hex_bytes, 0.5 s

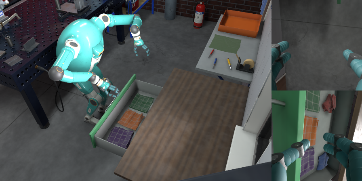R -210 1283 1268, 71 69 -15, 67 -73 -15, 24, tips 0 -21 146, 12 20 147, -12 20 146. L 6 1215 1692, 25 95 -19, -87 31 39, 99, tips 0 58 146, 12 -58 147, -12 -57 147. Base. Camera 2078, -3 70 71, 100 4 0

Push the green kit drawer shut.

7FC8048027F37FF800CE580080080080080080080080080080080080080080080036D8008008008008008008008008005C177D802
